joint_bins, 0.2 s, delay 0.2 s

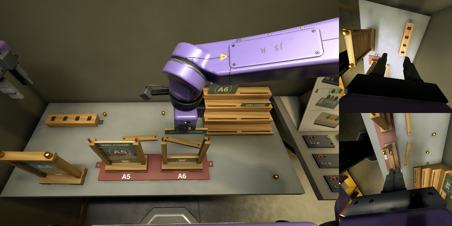R joints 136 26 65 120 101 85 -36, 358 -40 249, 0 -1 -100, 100 -1 0, 5. L joints 136 73 59 96 -31 -128 -24, 472 429 301, 0 0 -100, 100 0 0, 46. Torso joints 729. Head -1 54. Camera 122 0 655, 58 -1 -81, -2 -100 0

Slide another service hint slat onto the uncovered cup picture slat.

129 130 130 136 128 126 136 0 128 128 128 128 128 128 128 124 128 128 128
